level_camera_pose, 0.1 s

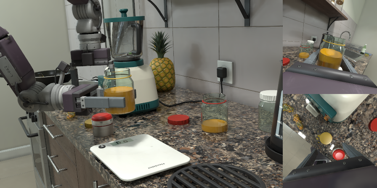R -159 222 993, 0 100 -1, 99 0 -11, 100. L -50 186 786, 96 0 -28, -28 0 -96, 75. Camera 327, -1 22 97, 100 6 0
R460556498500600499599500489100 L488547446596500472472500404075

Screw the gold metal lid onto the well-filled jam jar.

R458564503500600500600500490100 L487546446596500472472500404065
